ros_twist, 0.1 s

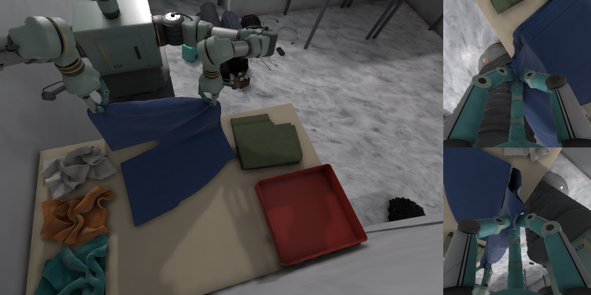R 381 -78 321, 0 0 -100, -100 0 0, 6, tips 0 -18 144, 9 0 146, -5 -2 146. L 346 295 187, 0 0 -100, 100 0 0, 5, tips 0 11 146, 9 -5 146, -9 -5 145. Base. Camera 886 153 897, -41 16 -90, 27 96 5

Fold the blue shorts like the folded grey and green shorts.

right_twist: {linear: {x: 0.081, y: -0.002, z: -0.068}, angular: {x: 0.00, y: -0.09, z: 0.10}}
right_gripper: {position: 0.025}
right_thumb: {thumb_x: 0.000, thumb_y: 0.000, thumb_z: 0.000}
right_index: {index_x: 0.000, index_y: 0.000, index_z: 0.000}
right_middle: {middle_x: 0.000, middle_y: 0.000, middle_z: 0.000}
left_twist: {linear: {x: 0.016, y: 0.003, z: -0.041}, angular: {x: 0.00, y: 0.00, z: 0.00}}
left_gripper: {position: 0.026}
left_thumb: {thumb_x: 0.000, thumb_y: 0.000, thumb_z: 0.000}
left_index: {index_x: 0.000, index_y: 0.000, index_z: 0.000}
left_middle: {middle_x: 0.000, middle_y: 0.000, middle_z: 0.000}
cmd_vel: {linear: {x: 0.000, y: 0.000}, angular: {z: 0.00}}
